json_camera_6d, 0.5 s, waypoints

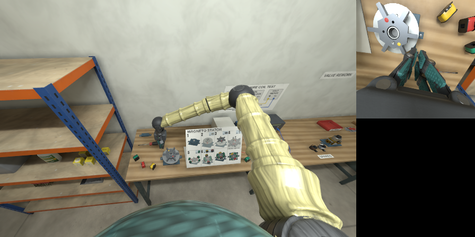R -124 202 911, 0 74 67, -100 -5 5, 8. Base. Camera 877, 0 -75 -66
{"arm": {"position": [-0.124, 0.202, 0.911], "rotation": [-0.067, 0.667, -0.742, -0.998, -0.048, 0.046], "gripper": 0.008}, "base": [0.000, 0.000, 0.000]}

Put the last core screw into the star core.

{"arm": {"position": [-0.064, 0.244, 0.873], "rotation": [0.609, 0.522, -0.597, -0.793, 0.404, -0.456], "gripper": 0.000}, "base": [0.000, 0.000, 0.000]}
